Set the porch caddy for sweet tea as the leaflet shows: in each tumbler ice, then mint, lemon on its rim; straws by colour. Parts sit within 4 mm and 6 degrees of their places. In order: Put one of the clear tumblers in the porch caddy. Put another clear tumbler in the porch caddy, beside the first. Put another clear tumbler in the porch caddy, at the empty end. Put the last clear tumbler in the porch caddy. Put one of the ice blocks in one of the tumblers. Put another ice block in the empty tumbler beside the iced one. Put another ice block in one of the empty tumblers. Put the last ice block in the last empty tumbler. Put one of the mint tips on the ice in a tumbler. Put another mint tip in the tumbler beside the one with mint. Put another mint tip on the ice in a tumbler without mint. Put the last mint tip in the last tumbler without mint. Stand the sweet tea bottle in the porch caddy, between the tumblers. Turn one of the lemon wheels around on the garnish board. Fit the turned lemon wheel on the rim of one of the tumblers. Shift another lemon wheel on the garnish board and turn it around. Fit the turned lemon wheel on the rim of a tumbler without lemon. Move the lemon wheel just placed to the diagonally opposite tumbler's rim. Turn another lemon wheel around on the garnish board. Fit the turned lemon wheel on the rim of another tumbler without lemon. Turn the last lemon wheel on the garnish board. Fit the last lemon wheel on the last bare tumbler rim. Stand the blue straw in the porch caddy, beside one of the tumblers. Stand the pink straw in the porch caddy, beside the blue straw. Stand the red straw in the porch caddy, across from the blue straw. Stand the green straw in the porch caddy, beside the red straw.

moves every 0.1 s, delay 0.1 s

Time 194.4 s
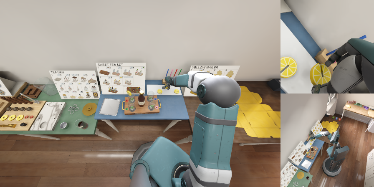C557 R560672382516598506486496599032t515513624i515576626m506544572e556561290 E544557

R463449467504473483500
R461451465505472482500
R459454464506470481500
R457457464507469480500
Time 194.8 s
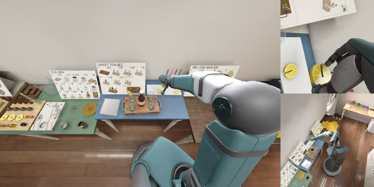C557 R546650369535591524448498585032t515513624i515576626m506544572e549544270 E544557

R456462465508468479500
R455468465509467478500
R455475467510468479500
R455481468511468479500
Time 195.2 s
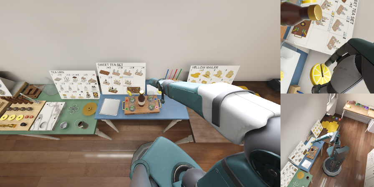C557 R528634355543572554416511553032t515513624i515576626m506544572e546535250 E544557

R456487470513468479500
R456492471514469479500
R455499472515469479500
R455505474516470480500
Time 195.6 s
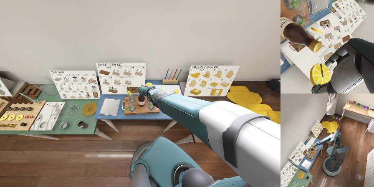C557 R510628344530547583407532516032t515513624i515576626m506544572e546532238 E544557

R454512476518470480500
R453518478520471480500
R454525480520472481500
R457534482519475482500
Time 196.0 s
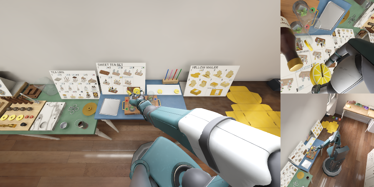C557 R491632335501517599419558491032t515513624i515576626m506544572e542533241 E544557

R464542485517480486500
R474549489512486490500
R484548493507492494500
R492539496504496497500
